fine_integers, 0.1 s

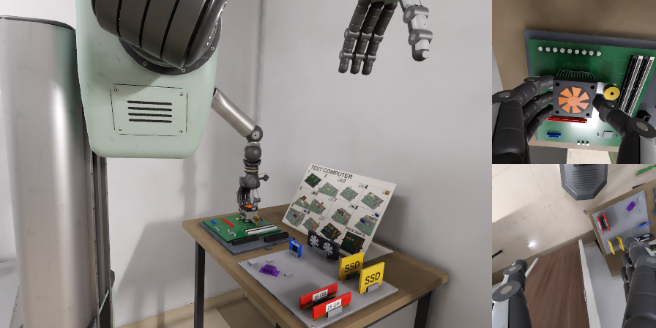R 385 -146 573, 0 0 -100, 0 100 0, 126, tips 0 -75 145, 23 74 147, 0 74 147, -23 74 147. L 371 625 81, 0 3 -100, 35 -94 -3, 49, tips 0 33 143, 23 -33 146, 0 -33 146, -23 -33 146. Base. Camera 91 -561 482, 21 96 -18, 98 -20 5
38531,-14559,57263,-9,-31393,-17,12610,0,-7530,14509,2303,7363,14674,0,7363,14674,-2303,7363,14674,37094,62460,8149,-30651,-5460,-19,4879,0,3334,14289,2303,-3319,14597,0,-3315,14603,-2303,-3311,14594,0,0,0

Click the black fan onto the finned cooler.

38617,-14215,57333,-10,-31391,15,12610,0,-7528,14510,2303,7360,14675,0,7360,14675,-2303,7360,14675,37096,62580,8186,-30718,-5465,42,3399,0,-1135,12104,2303,-516,13841,0,-513,13775,-2303,-582,13841,2,1,-1
